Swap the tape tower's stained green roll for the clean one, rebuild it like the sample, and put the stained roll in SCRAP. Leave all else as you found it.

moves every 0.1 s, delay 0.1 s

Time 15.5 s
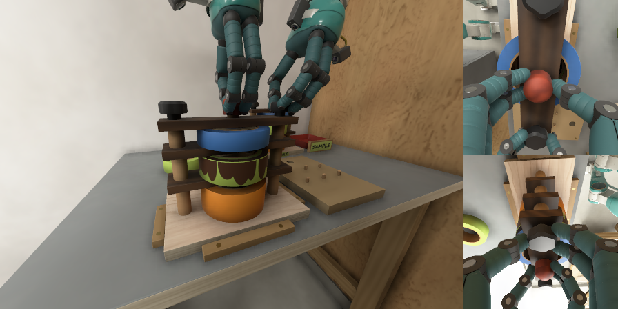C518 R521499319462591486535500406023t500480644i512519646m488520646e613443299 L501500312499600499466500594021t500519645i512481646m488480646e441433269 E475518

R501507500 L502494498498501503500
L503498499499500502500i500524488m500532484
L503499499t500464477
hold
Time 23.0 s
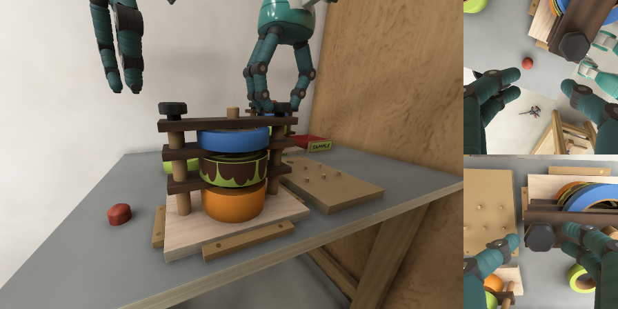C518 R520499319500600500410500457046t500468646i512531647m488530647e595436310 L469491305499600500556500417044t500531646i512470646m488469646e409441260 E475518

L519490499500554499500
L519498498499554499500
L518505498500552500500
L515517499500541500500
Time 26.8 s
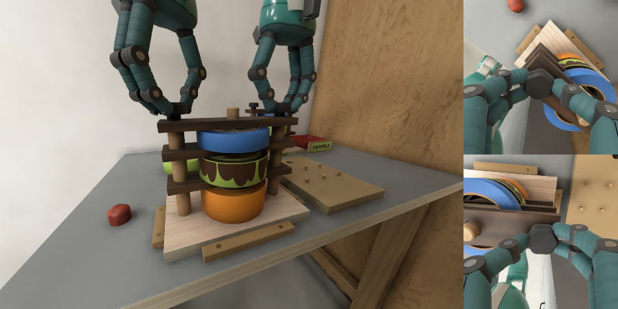C518 R520500318500600500583500556023t500480645i512520646m488520646e595443312 L482499304500600499543500590023t500520645i512480646m488480646e420434263 E475518

R501498500500442500500e500503500 L499498499500442500500
R501498500499442500500 L500498499500442500500e507483494
R501498499500442500500 L500498499500442500500
R501498499500442500500 L500498499500443500500
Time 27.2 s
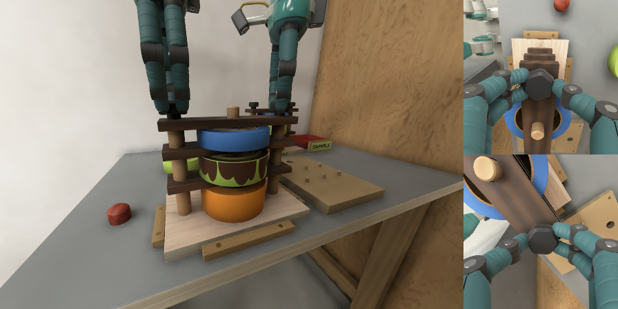C518 R521499318501600499510501600023t500480645i512520646m488520646e595445313 L482499304500600499457500590023t500520645i512480646m488479646e422427261 E475518

R500498500500442500500e499502501 L500498500500443500500
R500498500500442500500 L500498500500443500500
R500498500500446500500 L501498500500446500500
R499499499500467500500 L501498499500467500500
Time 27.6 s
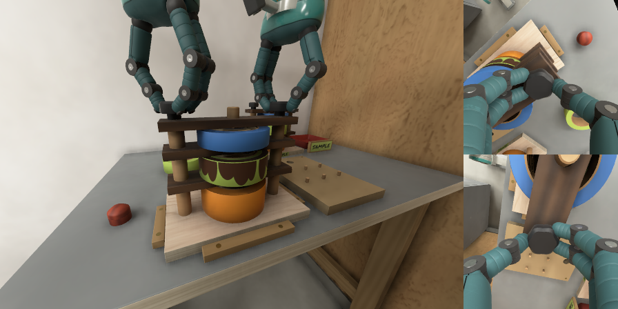C518 R521499318500600500429500571023t500480645i512520646m488520646e596447313 L481499304499600499403500525023t500520645i512480646m488480646e425421258 E475518

R499498499500488500500 L501498500500488500500
hold
hold
R499498499500501500500t500526488i500479492m500478491 L500498500t500474488i500522492m500521492
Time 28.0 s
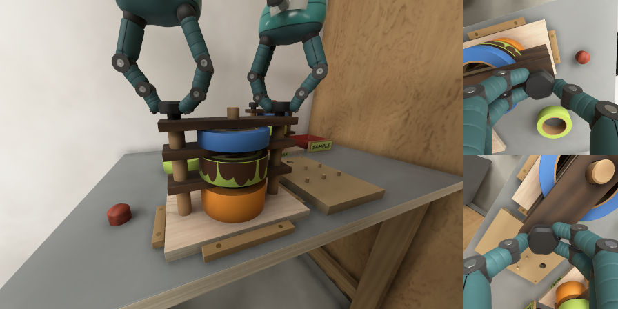C518 R521499318501600499412501547023t500480645i512520646m488520646e595448313 L481499304499600499400499495023t500520645i512480646m488480646e427419258 E475518

R500498499500502500500t500509497i500492498m500492498 L500498500501502500500t500491497i500508498m500507498
Rt500499500i500501500m500501500 Lt500501500i500499500m500499500
R500499499500503500500t500498500i500502500m500502500 L500498500500503500500t500502500i500498500m500498500
R500499499500506500500t500497500i500503500m500503500 L500499500500506500500t500503500i500497500m500497500
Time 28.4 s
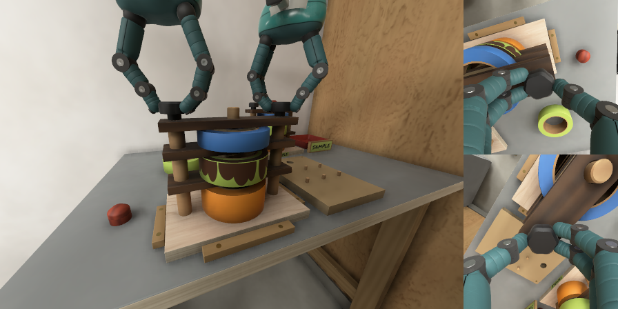C518 R521499318500600499412501548027t500478645i512522647m488522647e595448313 L481499304499600500400499497027t500522645i512478647m488478646e427419257 E475518

R500500500500513500500t500497500i500503500m500503500e500496499 L500500499500513500500t500503500i500497500m500497500
R500500500500531500500t500495500i500505500m500504500 L500500499499531500500t500505500i500496500m500496500
R500500500500548500500 L500501500499548500500
R500500499500555500500e500495499 L500501501500556499500
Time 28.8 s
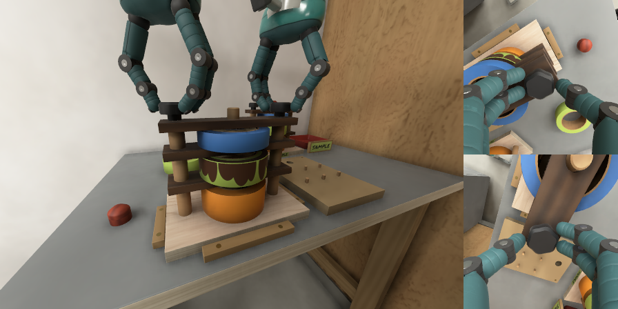C518 R521499318500600499434501575036t500473645i512526647m488526647e595447313 L481499304499600499405500532035t500526645i512474647m488474646e425421258 E475518

R499500499500557500500i500501500 L500500501500557500500
R499499500500558500500 L500500500500558500500
R499500500500558500500e499495498 L501501500499558500500
R499500500500558500500 L501500500500557500500
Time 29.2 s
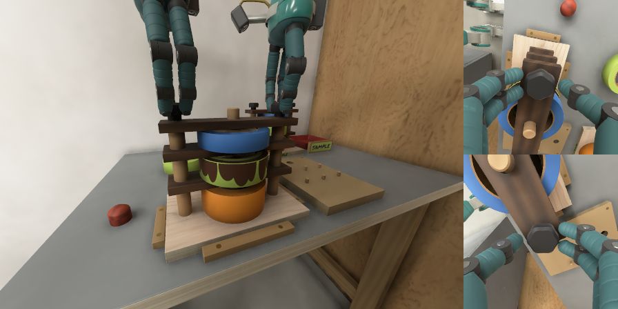C518 R521499318501600499515501599039t500472645i512528647m488527647e595446313 L481499304500600499463501593038t500528645i512473647m488473646e422428261 E475518

R500500500500558500500 L501500500500558500500e496510503
R500499501501557500500 L500500500500558500500
R500499501501557500500 L501500500500557500500
R499501500500558500500e499496499 L501500499499557500500
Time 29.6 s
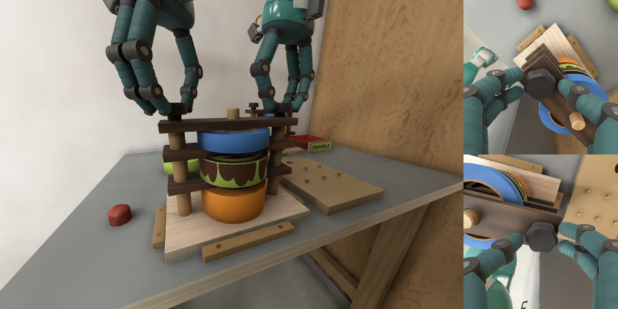C518 R521499318501600500585500552039t500472645i512528647m488527647e595443312 L482499304499600500548501588038t500528645i512473647m488473646e420434263 E475518

R499500500500558500500 L501500499499558500500
R500499501500557500500 L500500500500558500500e497509502
R501499501500558500500 L500499499500558499500
R501500500500558500500 L500500499499557499500
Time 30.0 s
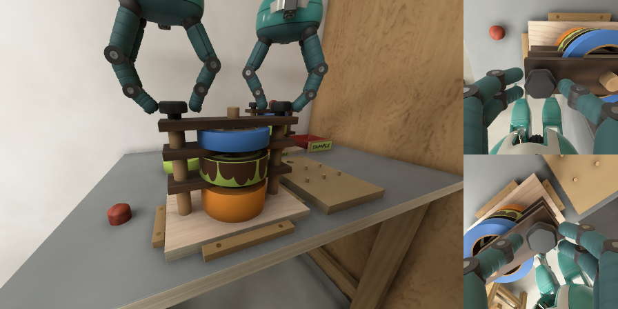C518 R520499319501600499595499468039t500472645i512528647m488527647e595442312 L482499304499600500598501519038t500528645i512473647m488473646e419439264 E475518

R500501500500557500500e500495498 L500501499499557500500
R500500501500558500500 L500500500500558500500
R500499500500558500500 L500500500500558500500e498507501
R501499500500557500500 L500500500500557500500
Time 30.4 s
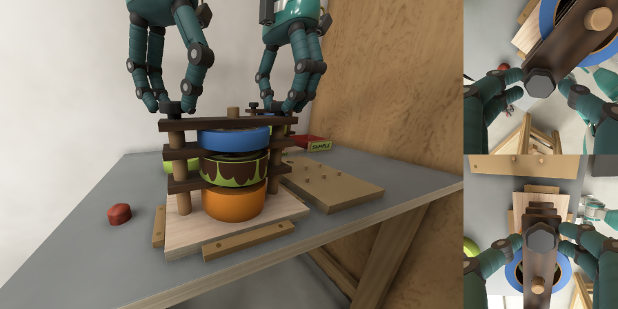C518 R521499319501600499535499406039t500472645i512528647m488527647e595440311 L482499304499600499578500437038t500528645i512473647m488473646e418443266 E475518

R501500500500557500500 L500500500500557499500
R500501500500558500500e500495498 L500501499499558499500
R500500500500558500500 L499500500499558500500
R501499499500558500500 L499499500500558500500
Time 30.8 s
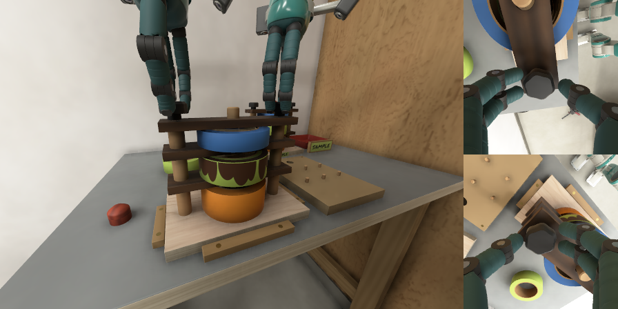C518 R521499319500600499451499413039t500472645i512528647m488527647e595438310 L482499304500600499502499400038t500528645i512473647m488473646e417447266 E475518

R501500499500553500500 L499500500500553500500e500504501
R500500500500533500500 L500500500500533500500
R499500500500512500500 L500500501500512500500
hold
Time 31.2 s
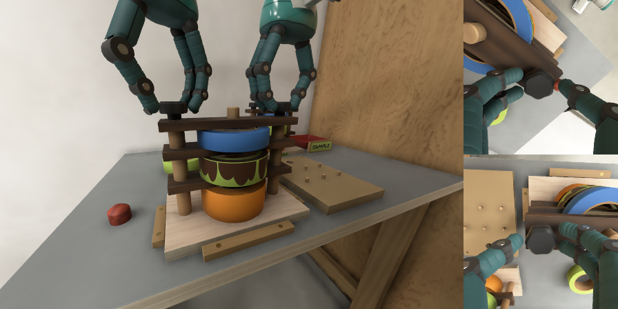C518 R521499318500600499409500458039t500472645i512528647m488527647e595437310 L482499304499600499443499418038t500528645i512473647m488473646e417449267 E475518

R500500500 L500500500
Rt500504500i500495499m500495499 Lt500496500i500504500m500504500
R500500500500499500500t500512500i500487499m500487499 L500500500500498500500t500488500i500512500m500512500
R500500500500497500500i500488500m500487500 L500500500500497500500i500512500
R500500500500496500500t500503500i500492500m500493500 L500500500500496500500i500508500m500508500
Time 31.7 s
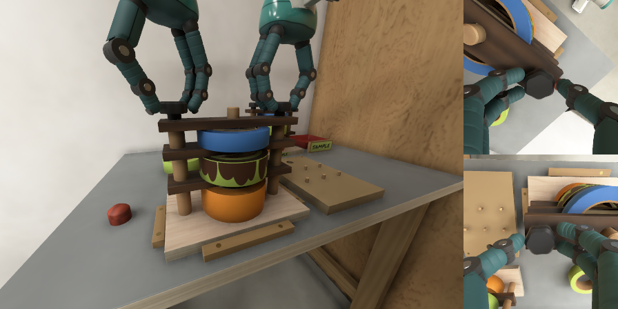C518 R521499318500600499409500458031t500475645i512523646m488523647e595437310 L482499304500600499444499417031t500524645i512476647m488476647e417450267 E475518

R500500500500492500500t500505497i500500499m500498498 L500500500500492500500t500495497i500503498m500502498
R500501501500472500500t500511495i500496497m500494496e498499500 L500501500500473500500t500490495i500507496m500507496
R500500501500452500500t500516493i500493496m500491495 L500500500500453500500t500485493i500510495m500510495
R499499500500444500500t500515495 L500499500501444500500t500486494
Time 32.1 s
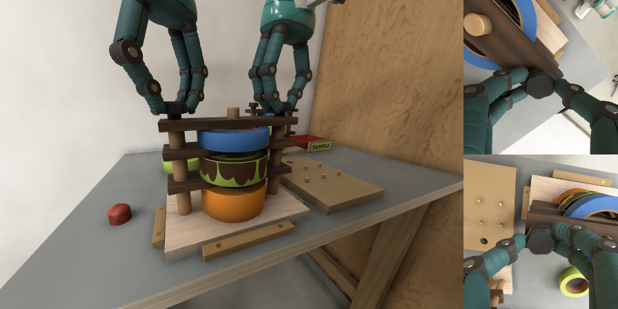C518 R521499318501600499421500439027t500477645i512520646m488521646e595437310 L482499304500600499462499407026t500522645i512479647m488479646e417449267 E475518

R498499500500442500500t500515495i500491497m500488497 L500499500501442500500t500485495i500511497m500511497
R498499500500442500500 L500499500500442500500e502489498
R498499500500442500500 L500499500500441500500
R498499499500442500500e499501501 L500499500500441501500
